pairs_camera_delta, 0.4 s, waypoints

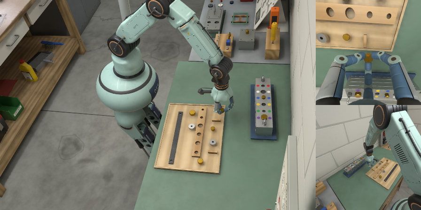R 292 20 1557, 15 67 72, 61 -64 47, 16, tips 0 -16 145, 14 8 146, -14 7 145. Base. Camera 1270, -16 -67 -72

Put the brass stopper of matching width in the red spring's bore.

position x=+134 y=-93 z=+26 rotation rx=-0.2 ry=-0.3 rz=-1.0 grip=-15 thumb thumb_x=+0 thumb_y=+11 thumb_z=-6 index index_x=-15 index_y=-8 index_z=-9 middle middle_x=+15 middle_y=-8 middle_z=-9 | base forward=+0 left=+0 turn_left=+0.0
